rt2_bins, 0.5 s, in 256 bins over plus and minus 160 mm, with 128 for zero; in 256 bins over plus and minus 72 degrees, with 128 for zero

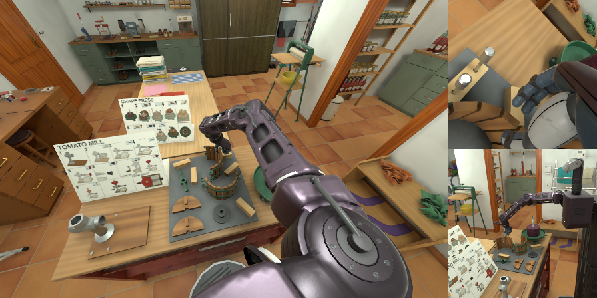R 555 -317 984, 7 21 -98, -33 -92 -22, 28, tips 13 19 104, 20 59 105, 5 60 105, -9 34 56, -18 33 50. Base. Camera 118 -47 1571, 56 -37 -74, -55 -83 0

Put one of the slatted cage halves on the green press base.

0 128 128 116 128 128 128 170 128 130 128 128 126 128 128 126 128 128 128 128 128 128 128 128 128 128
